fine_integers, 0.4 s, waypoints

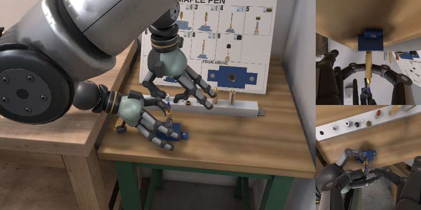R 340 -438 948, 1 -7 -100, -39 -92 7, 23, tips 0 -21 129, 23 102 130, 0 19 131, -23 102 130. L 340 -439 881, -6 -93 -37, 99 -10 9, 7, tips 0 14 128, 23 -77 145, 0 -11 131, -23 -77 145. Base. Camera -276 -383 1405, 79 -3 -61, -6 -100 -4
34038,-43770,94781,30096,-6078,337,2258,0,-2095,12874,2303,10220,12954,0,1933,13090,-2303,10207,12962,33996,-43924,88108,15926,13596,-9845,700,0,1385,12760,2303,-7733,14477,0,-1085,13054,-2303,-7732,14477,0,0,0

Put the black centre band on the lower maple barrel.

36527,-45304,95777,29017,-10494,213,2281,0,-2135,12903,2303,10232,12991,0,1945,13082,-2303,10197,12979,34104,-43900,88083,15941,13582,-9809,0,0,-197,11748,2303,-7743,14468,0,1801,10813,-2303,-7743,14469,-5,-2,4
